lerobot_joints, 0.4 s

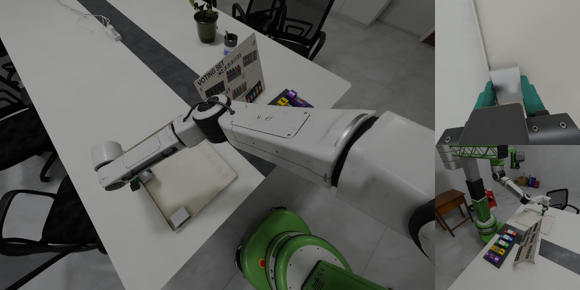R joints 4 58 -98 73 61 -74 73, 815 294 28, 0 0 -100, 5 -100 0, 45. Torso joints 509. Base. Head -42 65. Camera 487 155 657, 31 -28 -91, -67 -74 0
{"j1.pos": 4.0, "j2.pos": 57.9, "j3.pos": -98.0, "j4.pos": 73.2, "j5.pos": 60.6, "j6.pos": -74.5, "j7.pos": 72.8, "grip.pos": 48, "t1.pos": 508.5, "forward.pos": 0.0, "left.pos": 0.0, "turn_left.pos": 0.0, "pan.pos": -42.0, "tilt.pos": 65.1}

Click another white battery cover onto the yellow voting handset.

{"j1.pos": 15.2, "j2.pos": 61.3, "j3.pos": -99.5, "j4.pos": 90.5, "j5.pos": 60.9, "j6.pos": -81.8, "j7.pos": 77.0, "grip.pos": 35, "t1.pos": 509.3, "forward.pos": -0.1, "left.pos": 0.0, "turn_left.pos": 0.0, "pan.pos": -42.0, "tilt.pos": 65.0}
